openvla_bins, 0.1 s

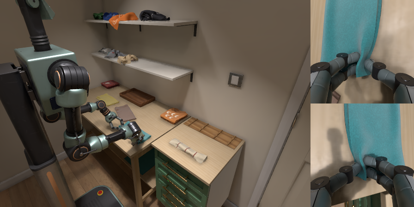R -119 259 1193, 3 47 88, 64 -68 35, 4, tips 0 -10 143, 12 10 145, -12 12 145. L -273 185 1340, 57 73 37, -64 68 -35, 7, tips 0 12 144, 12 -11 145, -12 -12 146. Base. Camera 816, -3 -88 -48

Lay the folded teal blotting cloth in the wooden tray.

129 126 128 128 128 128 0 128 128 128 128 128 128 128 128 128 129 126 127 128 128 128 0 128 128 128 128 128 128 128 128 128 128 128 128
